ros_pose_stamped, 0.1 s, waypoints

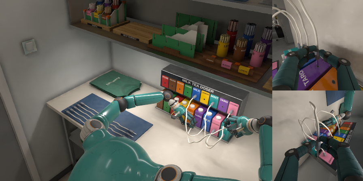R 521 -287 242, 31 68 -67, 19 64 74, 8, tips 0 -12 144, 12 12 145, -12 14 146. L 615 -54 54, 5 -77 -64, 9 64 -77, 6, tips 0 12 143, 12 -11 145, -12 -13 146. Base. Camera -468 -514 1060, 64 53 -55, 64 -77 0
right_pose: {position: {x: 0.5209, y: -0.2869, z: 0.2424}, orientation: {x: 0.150, y: 0.900, z: 0.395, w: 0.105}}
right_gripper: {position: 0.0082}
right_thumb: {thumb_x: 0.0000, thumb_y: -0.0124, thumb_z: 0.1438}
right_index: {index_x: 0.0115, index_y: 0.0119, index_z: 0.1450}
right_middle: {middle_x: -0.0115, middle_y: 0.0139, middle_z: 0.1456}
left_pose: {position: {x: 0.6152, y: -0.0544, z: 0.0542}, orientation: {x: 0.031, y: 0.904, z: -0.425, w: 0.041}}
left_gripper: {position: 0.0065}
left_thumb: {thumb_x: 0.0000, thumb_y: 0.0116, thumb_z: 0.1430}
left_index: {index_x: 0.0115, index_y: -0.0107, index_z: 0.1446}
left_middle: {middle_x: -0.0115, middle_y: -0.0132, middle_z: 0.1458}
base: {forward: 0.0000, left: 0.0000, turn_left: 0.000}

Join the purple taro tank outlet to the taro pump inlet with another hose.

right_pose: {position: {x: 0.5200, y: -0.2870, z: 0.2423}, orientation: {x: 0.150, y: 0.900, z: 0.395, w: 0.105}}
right_gripper: {position: 0.0000}
right_thumb: {thumb_x: 0.0000, thumb_y: -0.0003, thumb_z: 0.1376}
right_index: {index_x: 0.0115, index_y: 0.0031, index_z: 0.1414}
right_middle: {middle_x: -0.0115, middle_y: 0.0029, middle_z: 0.1412}
left_pose: {position: {x: 0.6247, y: -0.0549, z: 0.0546}, orientation: {x: 0.033, y: 0.904, z: -0.425, w: 0.034}}
left_gripper: {position: 0.0000}
left_thumb: {thumb_x: 0.0000, thumb_y: -0.0164, thumb_z: 0.1254}
left_index: {index_x: 0.0115, index_y: 0.0121, index_z: 0.1336}
left_middle: {middle_x: -0.0115, middle_y: 0.0125, middle_z: 0.1329}
base: {forward: 0.0000, left: -0.0001, turn_left: -0.001}
